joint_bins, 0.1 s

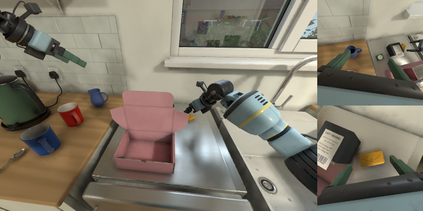R joints 101 22 -59 70 -115 74 1, 712 -119 77, 42 33 -84, 62 -78 0, 110. L joints 115 52 -38 84 -101 92 0, 627 375 345, 65 -31 -69, -43 -90 0, 110. Torso joints 379. Base. Camera 211 8 450, 82 8 -57, 10 -100 0

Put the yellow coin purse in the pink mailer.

125 126 127 123 126 123 127 255 128 128 128 129 128 128 128 255 128 128 128 128
